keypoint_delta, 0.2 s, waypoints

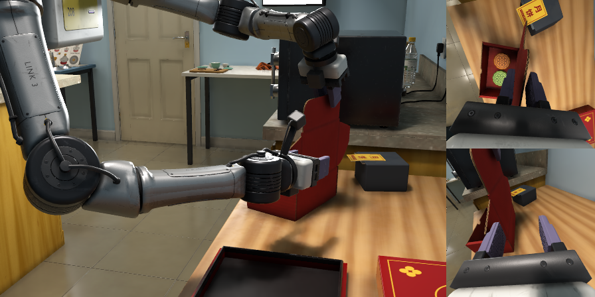R 168 293 940, 61 9 79, 79 0 -62, 59. L 242 194 1123, 27 90 35, 79 0 -62, 22. Base. Camera 453, 0 27 96, 100 0 0

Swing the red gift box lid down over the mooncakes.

R500499503 L502502502494500502501500497 B500500500
